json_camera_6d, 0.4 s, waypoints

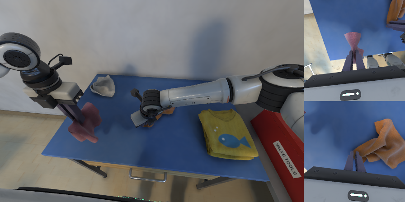R -42 112 588, -17 43 89, 82 -43 37, 9. L -276 68 436, 0 66 75, 99 8 -7, 11. Base. Head 6 49. Camera 1317, 0 -66 -75
{"right": {"position": [-0.042, 0.112, 0.588], "rotation": [-0.544, -0.790, 0.283, 0.823, -0.434, 0.367], "gripper": 0.009}, "left": {"position": [-0.276, 0.068, 0.436], "rotation": [0.104, -0.748, 0.656, 0.995, 0.076, -0.071], "gripper": 0.011}, "base": [0.000, 0.000, 0.000], "head": [0.101, 0.850]}

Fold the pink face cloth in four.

{"right": {"position": [-0.015, 0.156, 0.554], "rotation": [-0.759, -0.619, 0.200, 0.618, -0.591, 0.519], "gripper": 0.009}, "left": {"position": [-0.275, 0.068, 0.436], "rotation": [0.101, -0.748, 0.656, 0.995, 0.074, -0.069], "gripper": 0.006}, "base": [0.000, 0.000, 0.000], "head": [0.099, 0.850]}
